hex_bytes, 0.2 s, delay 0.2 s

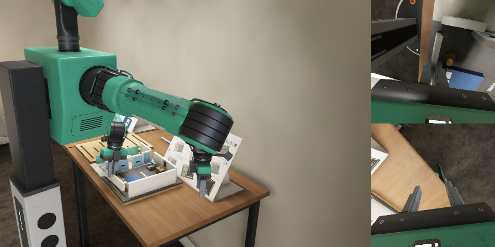R 76 603 987, 0 100 0, 10 0 -99, 52. L -313 693 1242, -11 98 -19, 81 20 55, 9. Base. Camera 757, 1 33 94, 100 -3 0

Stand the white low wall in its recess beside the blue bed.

80080080080080080087980781582F800800800FFC800800800
